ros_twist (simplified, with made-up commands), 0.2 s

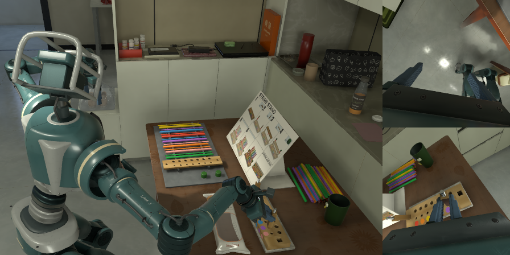R 472 -549 884, 61 -35 -70, -65 -74 -20, 15. L 353 440 972, 0 0 -100, 0 -100 0, 110. Base. Camera -355 -1002 1766, 59 62 -52, 74 -67 4

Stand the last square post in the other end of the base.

right_twist: {linear: {x: 0.016, y: -0.134, z: -0.016}, angular: {x: -0.54, y: 0.32, z: 0.62}}
right_gripper: {position: 0.000}
left_twist: {linear: {x: 0.000, y: 0.000, z: 0.000}, angular: {x: 0.00, y: 0.00, z: 0.00}}
left_gripper: {position: 0.110}
cmd_vel: {linear: {x: 0.000, y: 0.000}, angular: {z: 0.00}}
